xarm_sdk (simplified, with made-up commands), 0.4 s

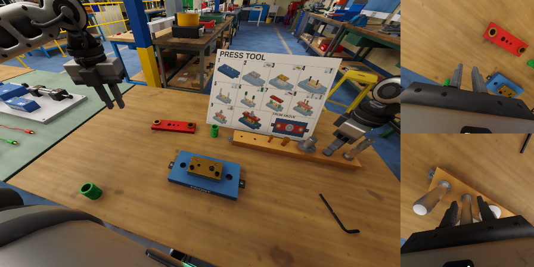R 517 -302 59, 0 0 -100, -74 67 0, 45. L 360 380 182, 0 0 -100, 41 -91 0, 22. Base. Head 19 46. Camera 116 26 410, 66 22 -72, 32 -95 0
right.set_servo_cartesian([517.1, -302.1, 58.8, 179.9, 0.0, -132.1])
right.set_gripper_position(347)
left.set_servo_cartesian([360.3, 379.9, 182.4, -180.0, -0.2, 24.0])
left.set_gripper_position(169)
base.move(0.0, 0.0, 0.0)
head.move(18.8, 45.9)

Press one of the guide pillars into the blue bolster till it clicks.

right.set_servo_cartesian([517.3, -302.1, 49.3, 180.0, 0.1, -132.1])
right.set_gripper_position(38)
left.set_servo_cartesian([360.4, 379.7, 182.3, -180.0, -0.2, 24.0])
head.move(18.9, 45.8)
